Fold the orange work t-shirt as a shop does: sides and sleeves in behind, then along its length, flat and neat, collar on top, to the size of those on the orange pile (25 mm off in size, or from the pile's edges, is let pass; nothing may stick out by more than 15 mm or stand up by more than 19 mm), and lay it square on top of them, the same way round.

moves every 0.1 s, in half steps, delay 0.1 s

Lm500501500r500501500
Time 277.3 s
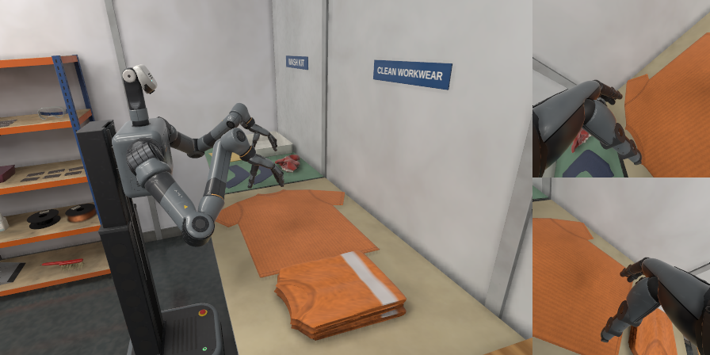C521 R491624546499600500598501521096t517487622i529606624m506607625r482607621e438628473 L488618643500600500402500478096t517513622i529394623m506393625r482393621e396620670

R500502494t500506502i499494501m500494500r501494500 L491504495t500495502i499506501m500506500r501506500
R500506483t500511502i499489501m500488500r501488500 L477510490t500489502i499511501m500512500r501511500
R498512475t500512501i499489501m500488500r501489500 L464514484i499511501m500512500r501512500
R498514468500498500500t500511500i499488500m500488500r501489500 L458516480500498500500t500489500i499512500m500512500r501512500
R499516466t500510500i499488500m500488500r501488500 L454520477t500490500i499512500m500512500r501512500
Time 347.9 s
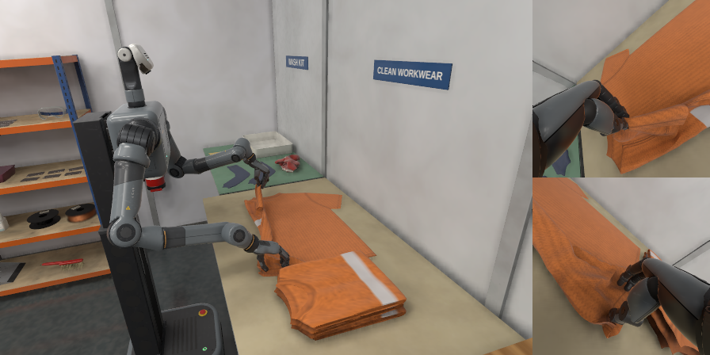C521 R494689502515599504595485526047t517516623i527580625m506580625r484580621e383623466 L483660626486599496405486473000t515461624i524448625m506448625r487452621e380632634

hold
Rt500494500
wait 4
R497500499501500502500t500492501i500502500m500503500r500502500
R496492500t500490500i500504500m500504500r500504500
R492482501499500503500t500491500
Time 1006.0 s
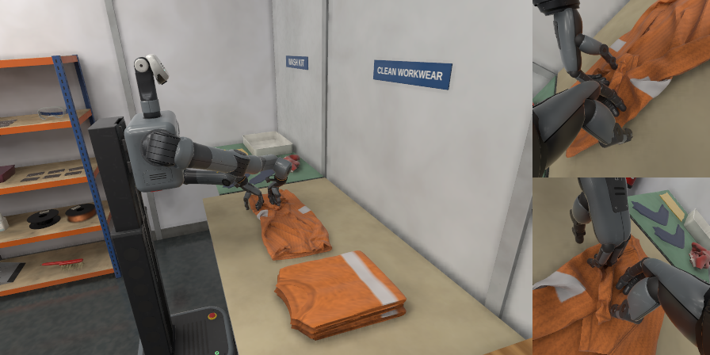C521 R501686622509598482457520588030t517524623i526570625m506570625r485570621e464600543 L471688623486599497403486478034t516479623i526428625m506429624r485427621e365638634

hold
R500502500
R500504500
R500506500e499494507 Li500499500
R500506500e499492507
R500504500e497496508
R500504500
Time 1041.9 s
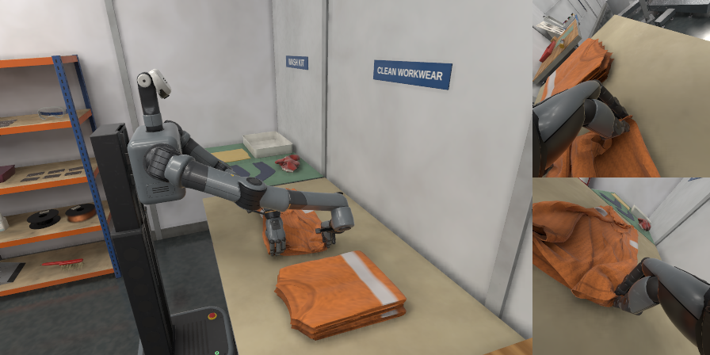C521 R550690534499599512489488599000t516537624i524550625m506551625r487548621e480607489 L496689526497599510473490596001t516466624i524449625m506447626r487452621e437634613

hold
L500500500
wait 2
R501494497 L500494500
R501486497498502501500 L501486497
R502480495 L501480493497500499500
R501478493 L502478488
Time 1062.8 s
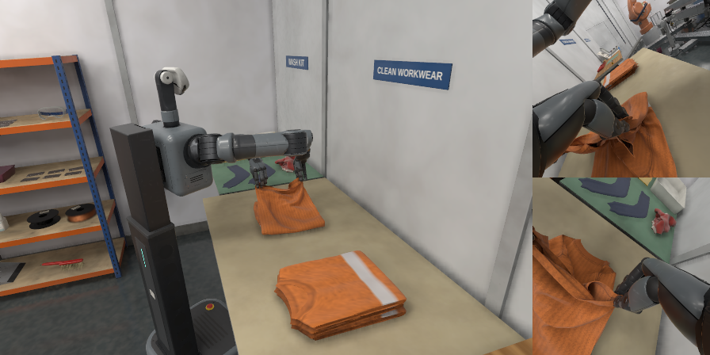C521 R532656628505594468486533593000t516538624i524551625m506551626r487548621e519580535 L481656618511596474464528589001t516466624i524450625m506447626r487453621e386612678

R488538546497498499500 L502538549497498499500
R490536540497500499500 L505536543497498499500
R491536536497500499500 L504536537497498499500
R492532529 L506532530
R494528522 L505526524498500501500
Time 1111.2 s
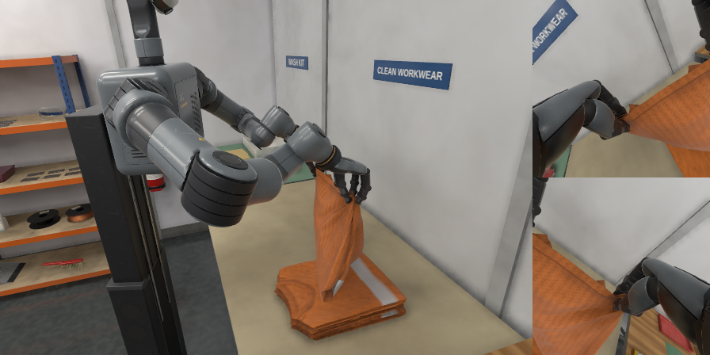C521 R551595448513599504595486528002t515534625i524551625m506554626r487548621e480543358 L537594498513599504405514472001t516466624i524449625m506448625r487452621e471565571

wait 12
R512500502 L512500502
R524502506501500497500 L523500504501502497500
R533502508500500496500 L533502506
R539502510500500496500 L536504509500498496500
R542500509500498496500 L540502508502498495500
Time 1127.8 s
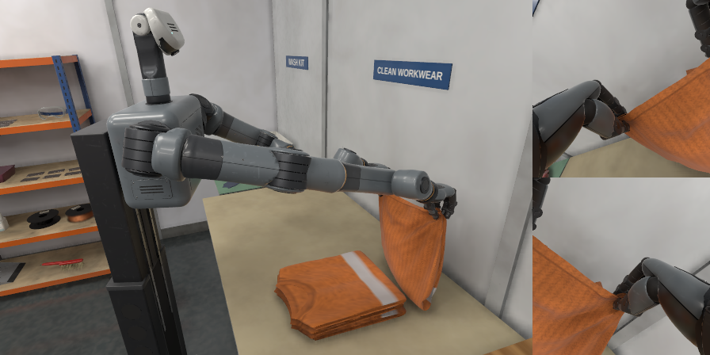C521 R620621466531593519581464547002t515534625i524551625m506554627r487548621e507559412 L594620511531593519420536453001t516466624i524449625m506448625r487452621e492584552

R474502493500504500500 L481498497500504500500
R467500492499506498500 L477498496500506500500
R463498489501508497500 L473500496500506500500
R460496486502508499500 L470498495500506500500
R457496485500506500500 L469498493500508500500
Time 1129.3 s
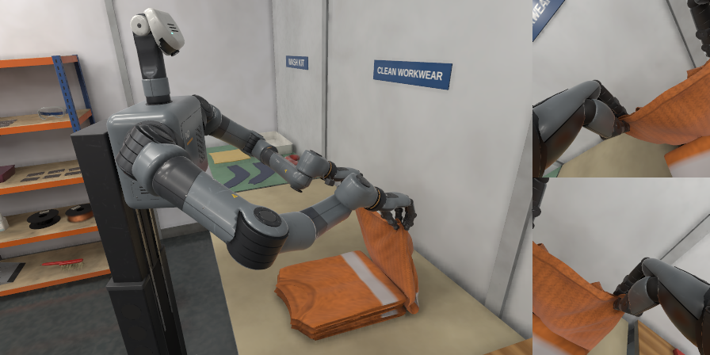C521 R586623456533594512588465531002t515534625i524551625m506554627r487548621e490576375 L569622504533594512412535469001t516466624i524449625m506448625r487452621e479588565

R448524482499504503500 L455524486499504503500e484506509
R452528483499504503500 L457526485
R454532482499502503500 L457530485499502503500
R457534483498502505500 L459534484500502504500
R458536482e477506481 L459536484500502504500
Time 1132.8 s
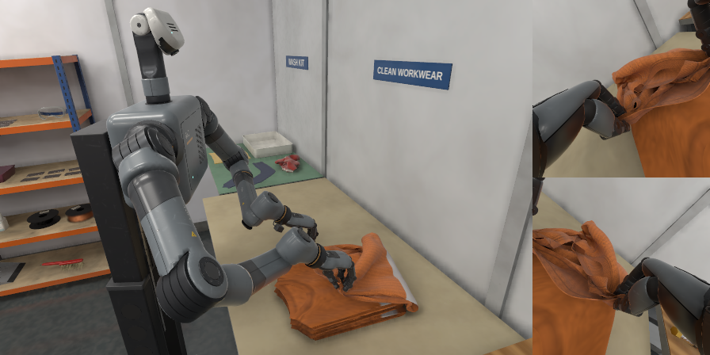C521 R541659439517598505594482529002t515534625i524551625m506554626r487548621e464586359 L527657489517598505406518472001t516466624i524449625m506448625r487452621e462602562

R480518493 L480520493
R479518491499500503500 L480518493499500503500
R479520491 L480518493499502503500
R480520493500500504500 L480518493499502503500
R480518493 L480518493500500504500
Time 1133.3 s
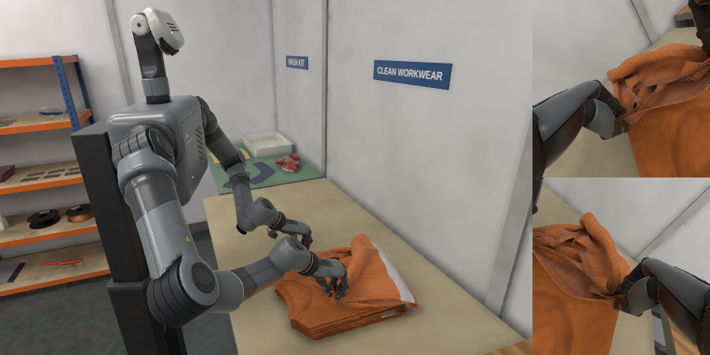C521 R536665437515599504595485528002t515534625i524551625m506554626r487548621e460588358 L521663487515599504405516472001t516466624i524449625m506448625r487452621e459604561

R480516493499500503500 L481518495500500504500
R481516495497502503500 L483516494499500503500
R483516494498502505500 L485514495497500503500
R485514495 L485514495
R488512496499500503500 L488512496499502503500
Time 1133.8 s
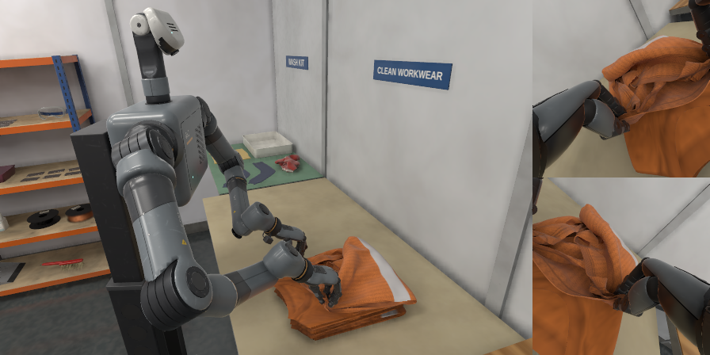C521 R531669435511599503595488527002t515534625i524551625m506554626r487548621e458589357 L516667485512599503405512472001t516466624i524449625m506448625r487452621e457605560

R490510497499500503500 L490508497
R493506499 L493504499501500502500
hold
L500500500
hold
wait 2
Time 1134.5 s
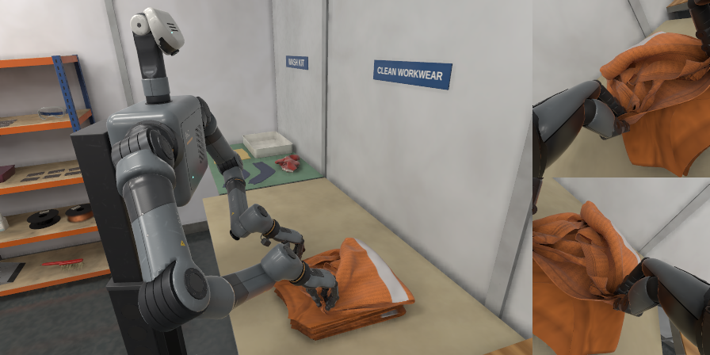C521 R529671435510599503596490527002t515534625i524551625m506554626r487548621e456590357 L515669485510599503404511473001t516466624i524449625m506448625r487452621e456606560

R497500497 L496500500
R493500494501500502500 L491500499499500503500e503498503
R490500496499500503500 L488502498
R490500496499500503500 L488502498499500503500
R489502494e500492494 L486504497
R486504493499502503500 L486504497499502503500
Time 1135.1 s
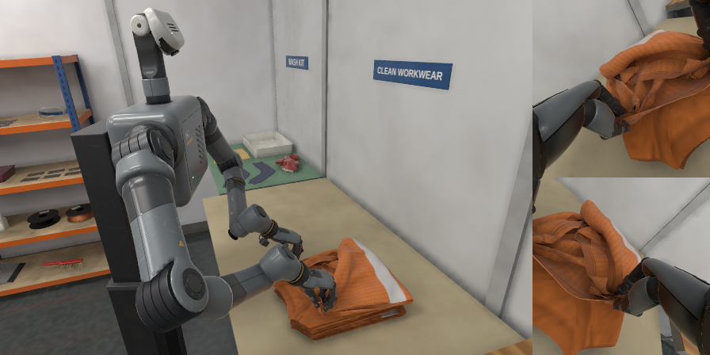C521 R527671434509600503596491527002t515534625i524551625m506554626r487548621e456589356 L513669484509600502404509472001t516466624i524449625m506448625r487452621e456606560

R486504493 L486506497499502503500
R488504492500500504500 L487508499500500504500
R491504493 L489508500
R491506495499500503500 L491508499499500503500
R491508495 L491508499
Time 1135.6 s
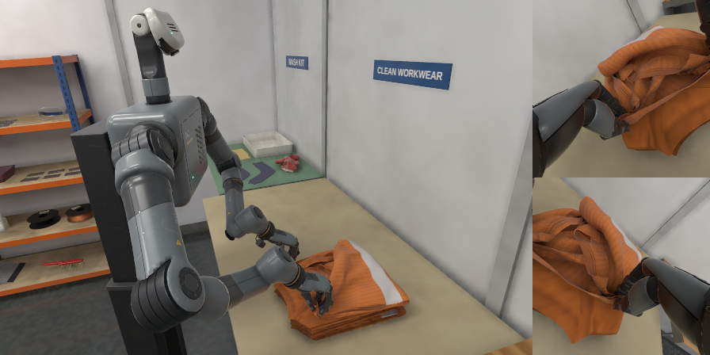C521 R524672432506600502596494527002t515534625i524551625m506554626r487548621e455587355 L509671484506600502404506473001t516466624i524449625m506448625r487452621e454606560

R493506494499500503500 L494506500499500503500
L496504500
hold
hold
L500500500
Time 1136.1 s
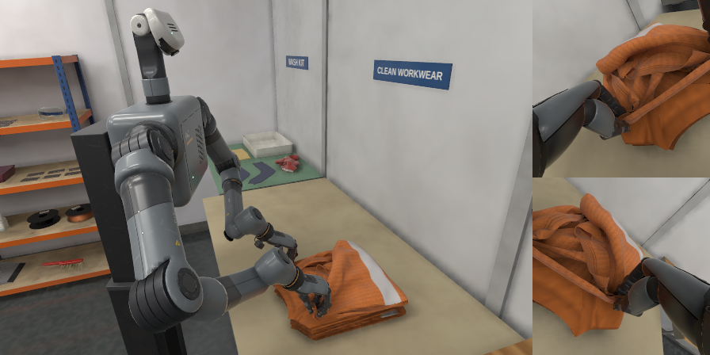C521 R523673431505600502596495527002t515534625i524551625m506554626r487548621e454587355 L508673484505600501404505473001t516466624i524449625m506448625r487452621e454607560

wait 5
L497500499501502502500t502487496i499507498m500502499r500498500
L496498500500502504500t501500499i501493501m500489501r499491501
L493498499500502504500t500516500i502478501m500477501r498474502
L490500497500502504500t500523499i503469499m500474500r497472501
L488500498498504505500t500521499i502474497m500483499r498481499
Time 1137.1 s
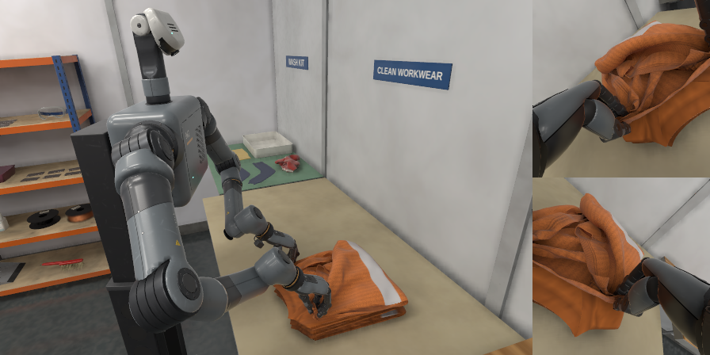C521 R523673431505600502596495527002t515534625i524551625m506554626r487548621e454587355 L507672484502600501403502474023t517474624i525437627m506432626r486435623e454606561

L486498497498504505500t500511499i501486498m500489499r499491498
L486498497500502504500r499493499
L486500497500502504500t500501500
L484500498498502505500
L484498498498502505500e502496506
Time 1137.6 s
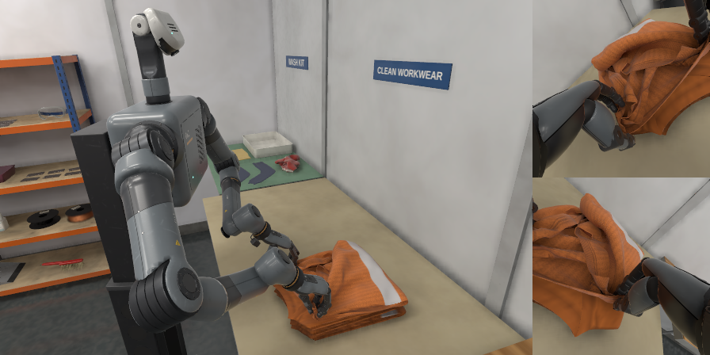C521 R523673431505600502596495527002t515534625i524551625m506554626r487548621e454587355 L503672483497600500403497477056t516490623i527417624m506417625r484417621e453606562

L486498497500502504500
L487498499500502504500
L486496497500502504500
L486494497
L487490499
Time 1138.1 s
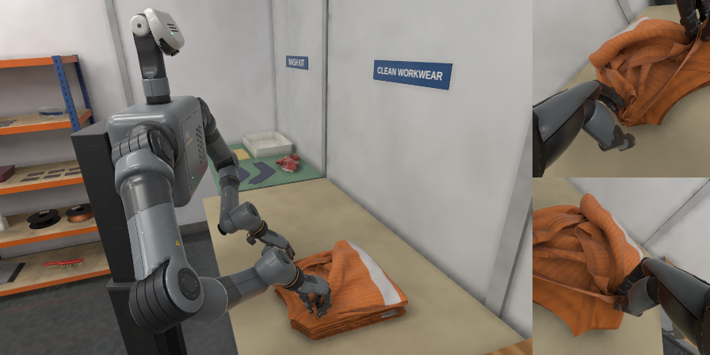C521 R523673431505600502596495527002t515534625i524551625m506554626r487548621e454587355 L499672482493600499403493479056t516490623i527417624m506417625r484417621e452605563

L487488499
L487488499
L487490499
L494486500500506500500
L503482501500514500500
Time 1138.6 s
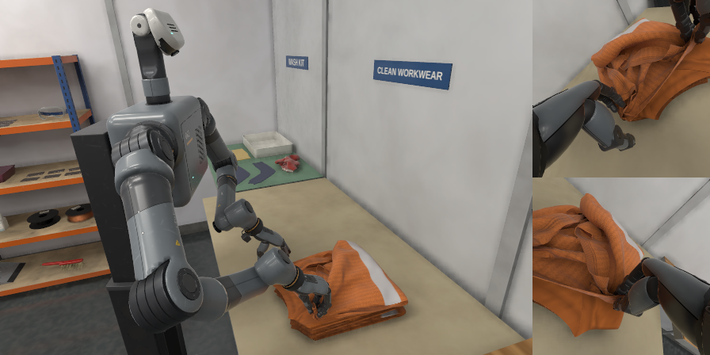C521 R523673431505600502596495527002t515534625i524551625m506554626r487548621e454587355 L495668482493600499402493480056t516490623i527417624m506417625r484417621e451605564

L510478503500518500500
L512476504499520498500
L515474505499522498500
L517474504499524498500e524468527
L520474503497526499500
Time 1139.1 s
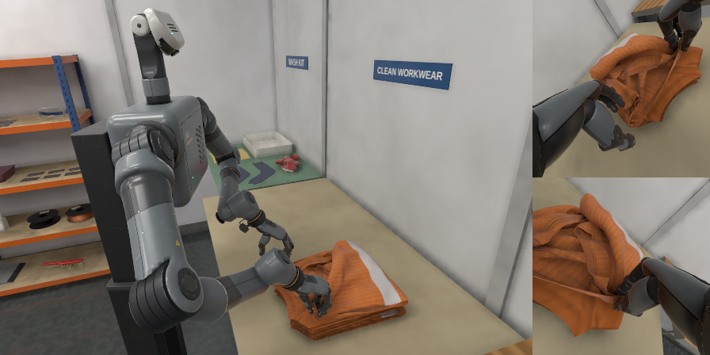C521 R523673431505600502596495527002t515534625i524551625m506554626r487548621e454587355 L498662483494600500400494498056t516490623i527417624m506417625r484417621e453601569

L525474503498528501500
L527476504500528500500
L531476503499528498500
L534478504499530498500
L536480503499532498500
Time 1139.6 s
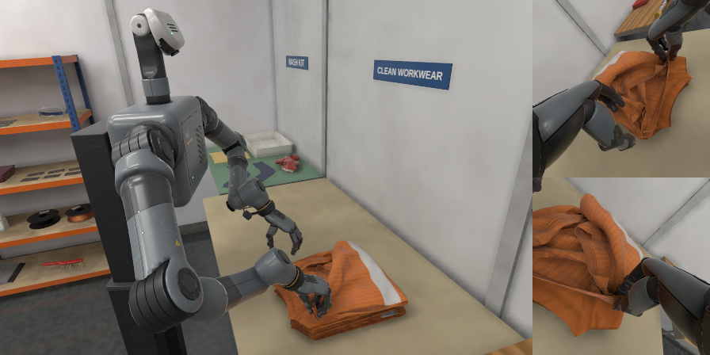C521 R523673431505600502596495527002t515534625i524551625m506554626r487548621e454587355 L506655484495600501403495524056t516490623i527417624m506417625r484417621e460591575

L538484502497532499500
L541486501497532499500
L541488501499532498500e533458508
L541490501499532498500
L542494503499532498500
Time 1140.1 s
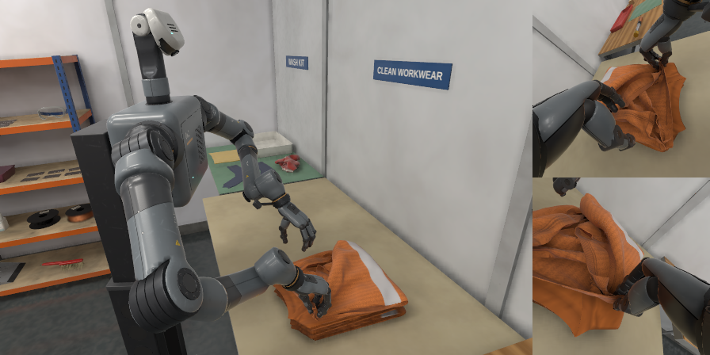C521 R523673431505600501596495527002t515534625i524551625m506554626r487548621e454587355 L516651484497600501415497553056t516490623i527417624m506417625r484417621e467580579

L541496501497532499500
L541498501498530501500
L540500499499528498500
L538502498499528498500
L536502498499528498500
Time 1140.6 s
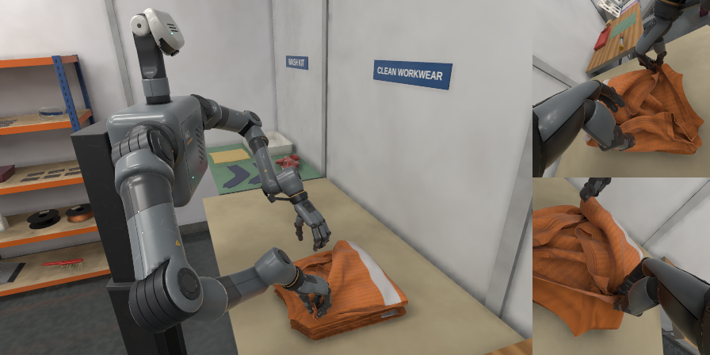C521 R523673431505600501596495527002t515534625i524551625m506554626r487548621e454587355 L528651484498600501434498575056t516490623i527417624m506417625r484417621e476571578

L534504499499526498500
L532506498500524500500
L530506499500522500500
L526506500500520500500
L521506498500518500500
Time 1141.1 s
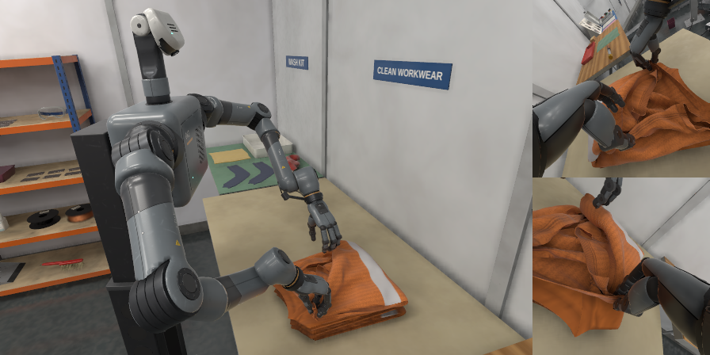C521 R523673431505600501596495527002t515534625i524551625m506554626r487548621e454587355 L537652484499600501454499589056t516490623i527417624m506417625r484417621e486563573

L519506499499516498500e530468477
L513502499
L504500500500502500500
hold
hold
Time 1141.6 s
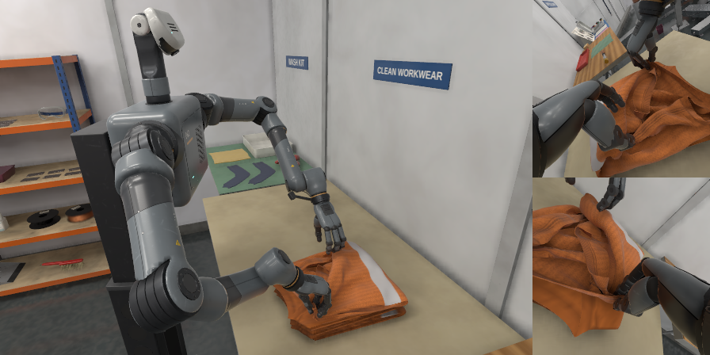C521 R523673431505600501596495527002t515534625i524551625m506554626r487548621e454587355 L540653483500600500462500593056t516490623i527417624m506417625r484417621e492556569

L491498504t500502500i500498500m500498500r500498500
L481498506503502501500t500508500i501492500m500492500r499492500
L471500507503504501500t500513500i501487500m500487500r499487500
L467500509503506501500t500515500i501486500m500485500r499486500
L465502510504506500500r499490500
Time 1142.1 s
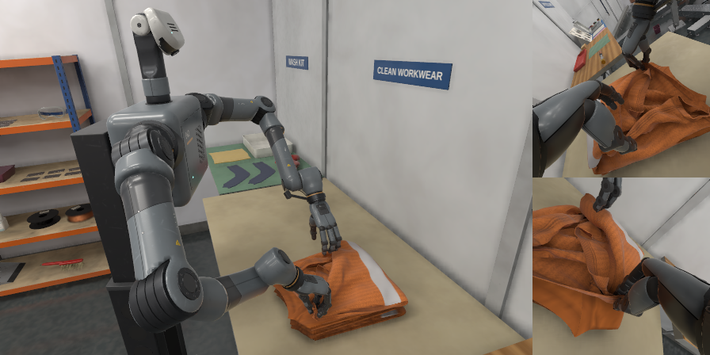C521 R523673431505600502596495527002t515534625i524551625m506554626r487548621e454587355 L535653485500600502464498593077t516500624i528406625m506407625r483406621e490556571

L463504510505506502500i500496500
L461506511505506502500i500499500
L459508510503506503500
L459512510503506503500
L460516512505506502500
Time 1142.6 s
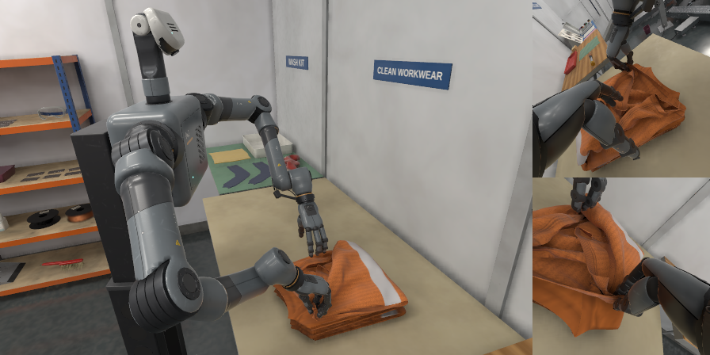C521 R523673431505600502596495527002t515534625i524551625m506554626r487548621e454587355 L525655488498600506469494595091t516507623i528400625m506399625r483399621e487556574

L461522509504506500500
L464526508504506500500
L470530506505506502500
L475532503505506502500
L482532503
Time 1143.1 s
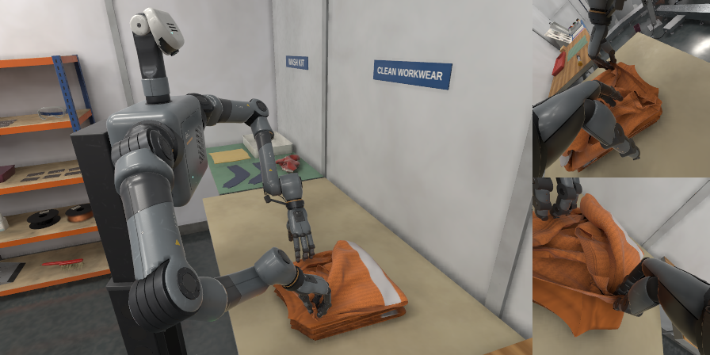C521 R523673431505600501596495527002t515534625i524551625m506554626r487548621e454587355 L516662490498599511475489596091t516507623i528400625m506399625r483399621e484560576

L490530502503504501500
L494528500503504501500
L496524500503504501500
L498514501
hold
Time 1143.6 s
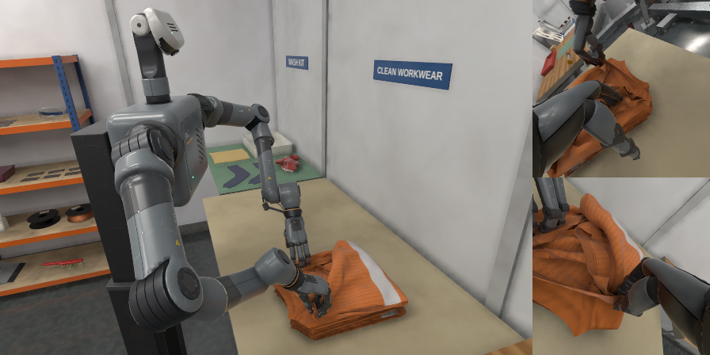C521 R523673431505600501596495527002t515534625i524551625m506554626r487548621e454587355 L513669491497599513479486597091t516507623i528400625m506399625r483399621e485564574

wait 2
L500500500
L500502500
L500504500
L500506500
hold
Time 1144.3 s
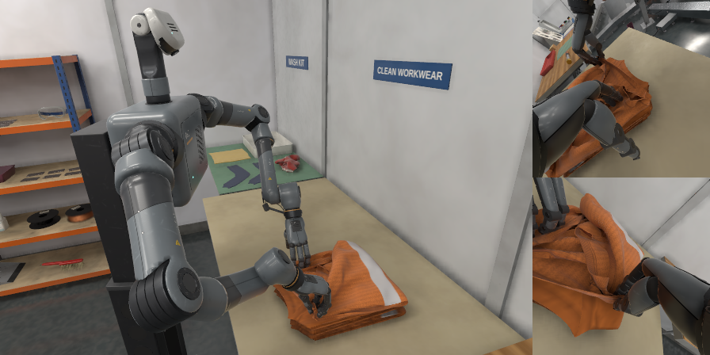C521 R523673431505600501596495527002t515534625i524551625m506554626r487548621e454587355 L513670491497599513479486597091t516507623i528400625m506399625r483399621e485565574

L500504500
L500504500
L499504498
L499504498
L500506500
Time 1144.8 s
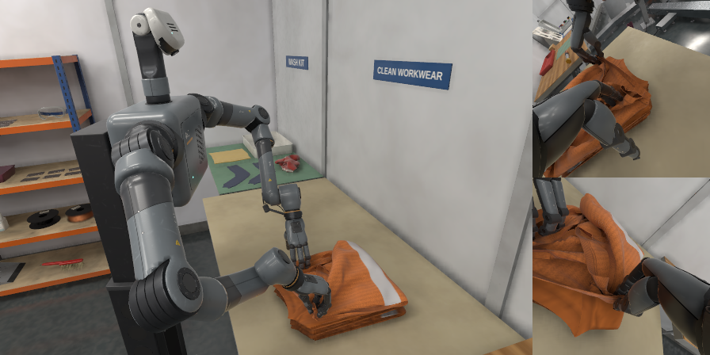C521 R523673431505600501596495527002t515534625i524551625m506554626r487548621e454587355 L513671491497599513479486597091t516507623i528400625m506399625r483399621e485566573

hold
L498504501
L498506501
L500506500
R500500500 L500498500
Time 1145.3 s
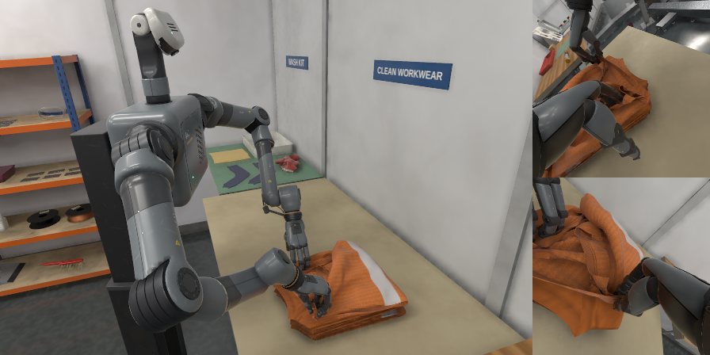C521 R523673431505600501596495527002t515534625i524551625m506554626r487548621e454587355 L513672491497599513478487597091t516507623i528400625m506399625r483399621e485566573

Lm500499500
hold
hold
hold
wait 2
L499500496
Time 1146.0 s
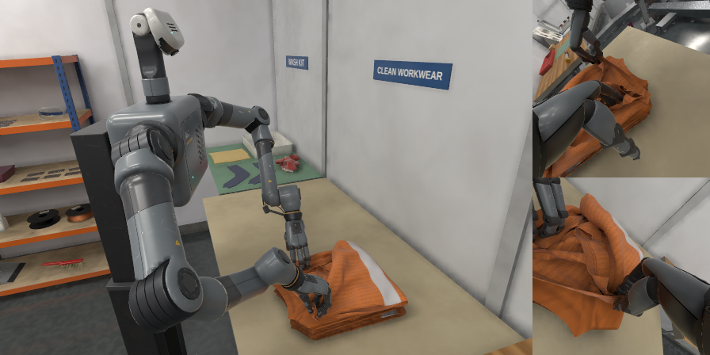C521 R523673431505600501596495527002t515534625i524551625m506554626r487548621e454587355 L513672491497599513478487597092t516508623i528400625m506399625r483399621e485566573

L497500493
L497500488
L497500488
L497502488
L498502490
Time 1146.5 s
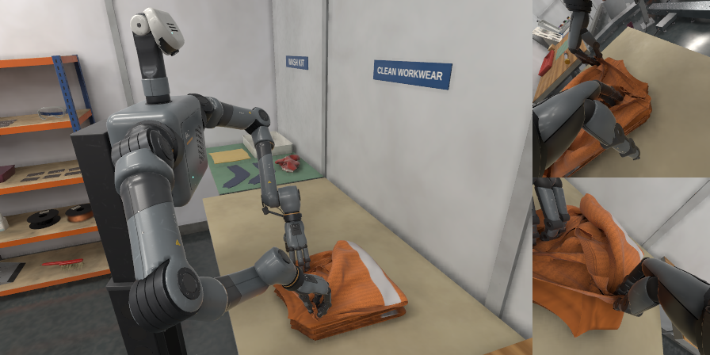C521 R523673431505600501596495527002t515534625i524551625m506554626r487548621e454587355 L513672489497599513478486597092t516508623i528400625m506399624r483399621e485567573

L498500490
L497500488
L497500486i500499500
L497502488
L497502488
